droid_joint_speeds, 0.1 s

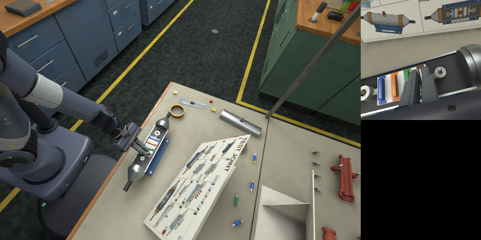R joints -43 26 123 81 -32 136, 431 185 98, 74 -3 -67, -5 -100 -1, 7. Torso joints 455. Base. Camera 620 -65 785, -13 55 -83, 94 34 8

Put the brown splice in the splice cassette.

[0.14, -0.03, -0.14, 0.57, 0.26, -0.66, 0.96, -0.001, 0.000, 0.000, 0.00]
